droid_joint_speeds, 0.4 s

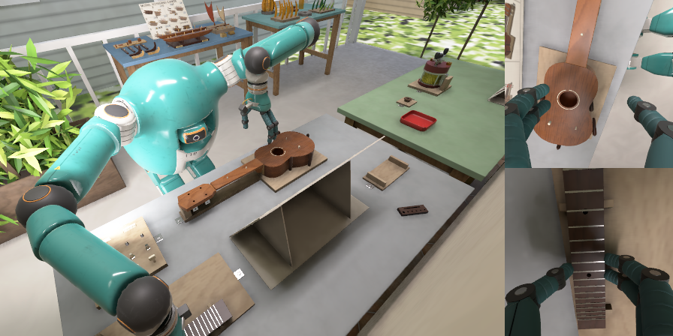R joints 99 76 -70 65 95 -88 -155, 604 -442 26, -1 0 -100, -98 22 1, 37, tips 0 -28 145, 12 26 147, -12 27 147. L joints 139 68 -80 128 -62 86 -91, 358 106 167, 0 0 -100, -100 0 0, 101, tips 0 59 145, 12 -58 147, -12 -58 147. Torso joints 365. Base. Camera 818 -424 646, -50 53 -68, 75 66 -3

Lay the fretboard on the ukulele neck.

[0.06, 0.25, 0.09, 0.54, 0.06, -0.15, 0.34, 0.82, 0.000, 0.000, 0.000, 0.000, 0.000, 0.000, 0.000, 0.000, 0.000, 0.06, 0.24, 0.07, -0.21, 0.13, 0.25, -0.07, 0.20, 0.000, 0.000, 0.000, 0.000, 0.000, 0.000, 0.000, 0.000, 0.000, 0.000, 0.000, 0.000, 0.000]
